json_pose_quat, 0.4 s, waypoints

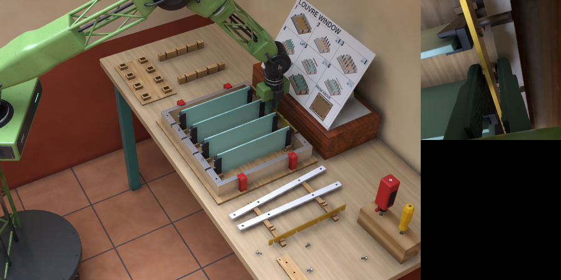R 1002 191 61, 0 1 -100, 87 50 0, 16. Base. Camera 809 -1462 1493, -1 73 -69, 100 1 -1
{"arm": {"position": [1.002, 0.191, 0.061], "rotation": [0.001, -0.501, -0.866, -0.003], "gripper": 0.016}, "base": [0.000, 0.000, 0.000]}

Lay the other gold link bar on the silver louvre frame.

{"arm": {"position": [1.003, 0.187, 0.092], "rotation": [0.001, -0.506, -0.862, -0.003]}}
